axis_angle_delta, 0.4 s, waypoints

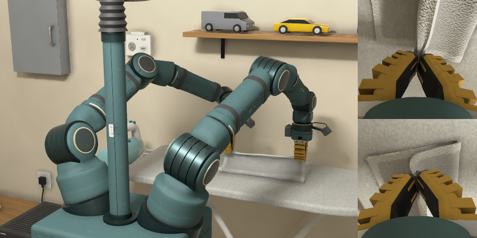R 677 -317 953, 0 0 -100, -100 -5 0, 2. L 662 -57 953, 16 1 -99, -99 -4 -16, 1. Camera -1028 -663 1521, 87 42 -25, 43 -90 -1

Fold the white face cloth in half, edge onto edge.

right position: 2.7 0.3 -2.7; gripper: 0.2
left position: 2.7 0.4 -2.5; rotation: -0.30 -0.65 0.70 0.7; gripper: 0.1
